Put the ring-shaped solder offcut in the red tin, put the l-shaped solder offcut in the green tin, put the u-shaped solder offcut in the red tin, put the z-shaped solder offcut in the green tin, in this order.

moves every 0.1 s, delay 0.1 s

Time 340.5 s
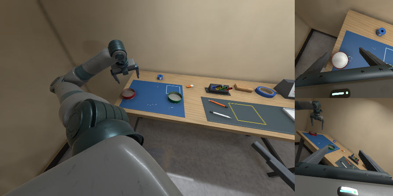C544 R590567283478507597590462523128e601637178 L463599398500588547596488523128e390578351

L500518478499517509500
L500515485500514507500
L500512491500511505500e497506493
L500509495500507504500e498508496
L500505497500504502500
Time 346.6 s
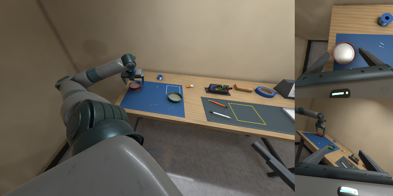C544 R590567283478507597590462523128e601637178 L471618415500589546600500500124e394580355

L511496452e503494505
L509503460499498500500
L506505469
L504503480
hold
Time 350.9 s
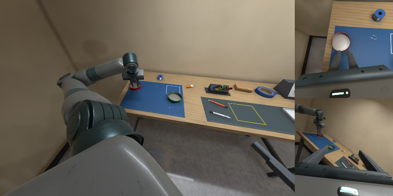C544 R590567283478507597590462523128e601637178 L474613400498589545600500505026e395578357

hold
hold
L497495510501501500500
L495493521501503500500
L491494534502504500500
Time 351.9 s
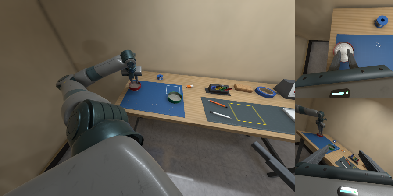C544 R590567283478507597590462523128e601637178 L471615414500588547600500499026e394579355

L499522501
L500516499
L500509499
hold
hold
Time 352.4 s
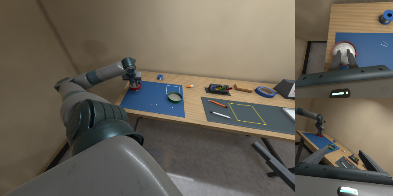C544 R590567283478507597590462523128e601637178 L470624416501588548600500498026e393581353

hold
hold
L500499499500500500523
hold
hold
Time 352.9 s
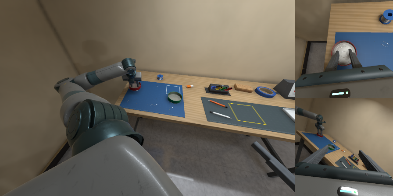C544 R590567283478507597590462523128e601637178 L470624416501588548600500498049e392582353

hold
L500491498
L501478497
L509467490499498499500
L521463479496495497500e517479523
L535470467493491495500e523469531
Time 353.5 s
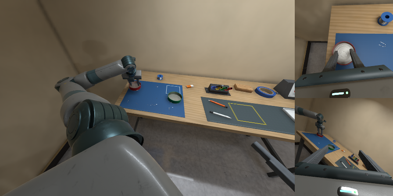C544 R590567283478507597590462523128e601637178 L471619415501588548600500499049e393581354

L545481458491488494500e529460536
L550492453489485494500
L552499450488483494500
L553502449487482494500
L554503448486481494500
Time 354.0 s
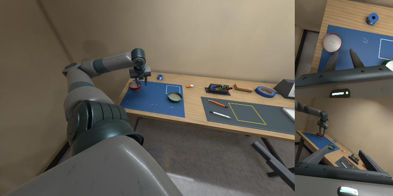C544 R590567283478507597590462523128e601637178 L490612399500593536598493518049e408561370

L554504448485481494500
L554504447485480494500
L554505447485480495500e563444522
L555505447486480496500e567451519
L555506448486482497500e571453514
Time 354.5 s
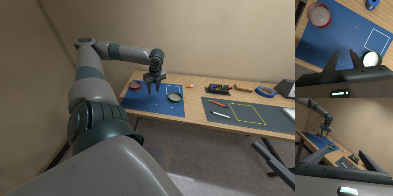C544 R590567283478507597590462523128e601637178 L509613381500598521590491542049e426540380

L553506450487483497500e570456509
L548505454489485498500e566458504
L542504460491487498500e559462499
L534503467493490498500
L527502474495493498500
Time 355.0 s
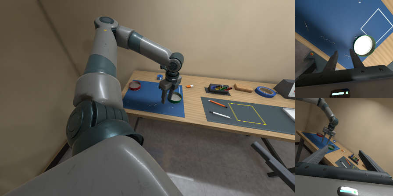C544 R590567283478507597590462523128e601637178 L529616362499600505578498562049e453522383

L518501482496495499500e526485497
L510501489e518489497
L504500495e509494498
hold
hold
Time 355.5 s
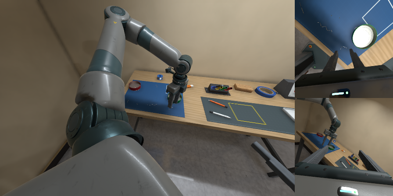C544 R590567283478507597590462523128e601637178 L536617356500600500573500568049e463515382

hold
hold
hold
L500509499
L499519500500501500500e511501501
L499525500e515498500
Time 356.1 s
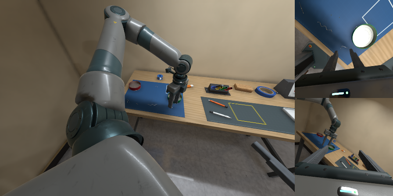C544 R590567283478507597590462523128e601636178 L537617356500600500573500568049e463515382

L499525500e515499500
L499519499
L499514499
L499508499
hold
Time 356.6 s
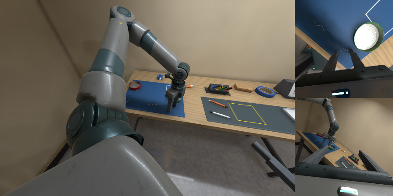C544 R590567283478507597590462523128e601637178 L536626356500600500574501567049e468516382

hold
hold
L500499499500500500487
hold
hold
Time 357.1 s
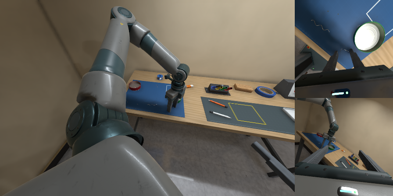C544 R590567283478507597590462523128e601637178 L536627356500600500574500567043e468516383

L499499499
hold
L499497499
L500490499
L500481500
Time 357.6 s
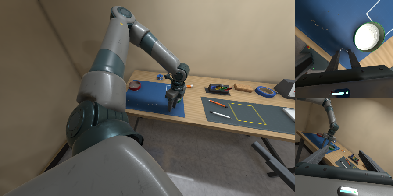C544 R590567283478507597590462523128e601637178 L536626356500600500574500567036e468516382

L501471503
L503466507
L504469511
L505476513
L504485510
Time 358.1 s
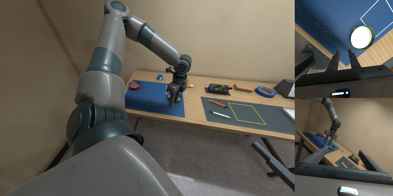C544 R590567283478507597590462523128e601637178 L537616358500600500574500567036e464512381

hold
hold
hold
hold
hold
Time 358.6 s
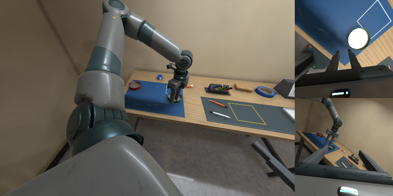C544 R590567283478507597590462523128e601637178 L538614360500600500574500567036e464511380

hold
hold
hold
hold
hold
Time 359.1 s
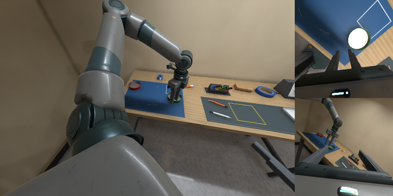C544 R590567283478507597590462523128e601637178 L538614360500600500574500567036e464511380

L500499500501501500500
L501498503502504499500
L503496507504508499500
L504494511507513499500e502499500
L505493514509517499500
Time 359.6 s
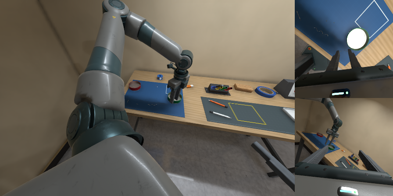C544 R590567283478507597590462523128e601637178 L539613362501600503579497562036e464510380

L506493515510520499500
L506493516511521499500
L506494516512521500500
L506495516512521501500
L506496515512521502500
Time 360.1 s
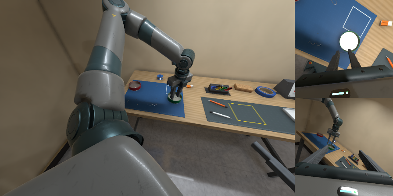C544 R590567283478507597590462523128e601637178 L541611369504598517593490536036e465508379

L506496515512521502500
L506497515512521502500
L506498515512521503500
L506501514513521504500e511499500
L506504514513520505500
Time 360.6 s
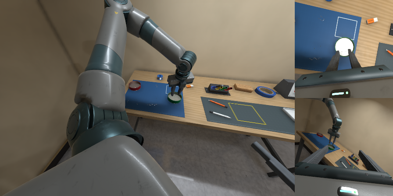C544 R590567283478507597590462523128e601637178 L544610375507595530599489509036e467507378

L505508512512519505500
L504511511512518505500
L503513508511517505500
L502516506509514504500
L501520504506510503500
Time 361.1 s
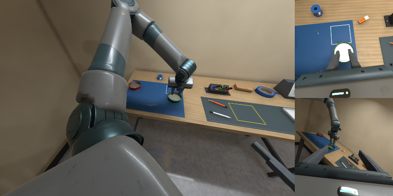C544 R590567283478507597590462523128e601637178 L546615380510590543598497482036e473507378

L501523502
L500523501
L500518500
L500511499
hold
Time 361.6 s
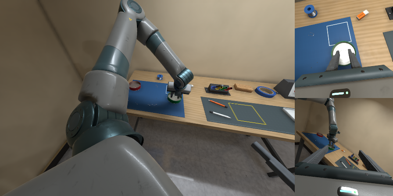C544 R590567283478507597590462523128e601637178 L546623381511588545597500476036e478511380

L499501499
hold
hold
hold
L500499499500500500512
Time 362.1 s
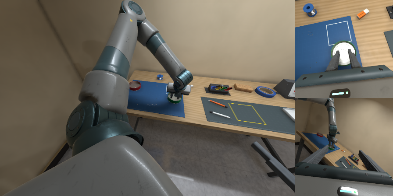C544 R590567283478507597590462523128e601637178 L546624381511588545597500476036e479512380

hold
hold
hold
L499496499
L498485501500499500500
L496472503500498499500
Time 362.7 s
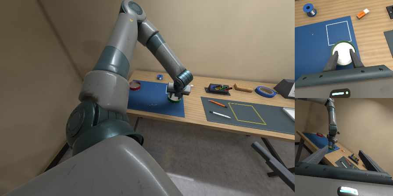C544 R590567283478507597590462523128e601637178 L546624381511588545597500476048e479512380

L492466509497493497500
L486468515493487495500
L481477522490482494500
L479487525488480494500
L479494526488479494500
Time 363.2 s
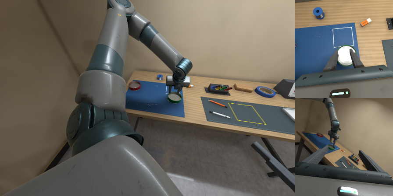C544 R590567283478507597590462523128e601637178 L543613385510590541599495487048e466508379

L479499525489478494500
L479501524489478495500e469521505
L480502523489477495500e474520504
L480502523489477496500
L480503523489477497500
